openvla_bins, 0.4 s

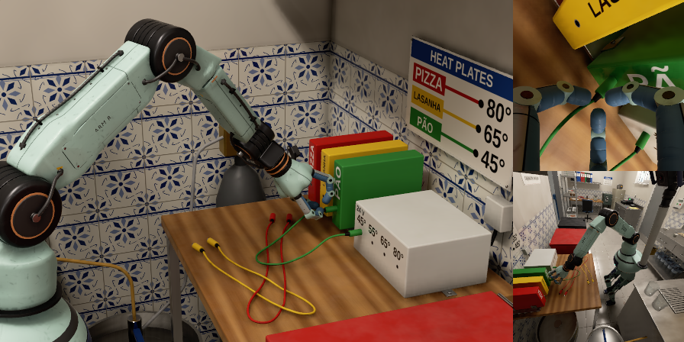R 152 84 1812, 64 61 46, 61 -4 -79, 18, tips 0 -18 133, 14 8 132, -15 8 132. Base. Camera 817, 0 -93 -37

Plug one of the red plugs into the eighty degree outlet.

109 119 120 124 104 123 33 128 128 128 127 128 128 128 128 128 128 128 128
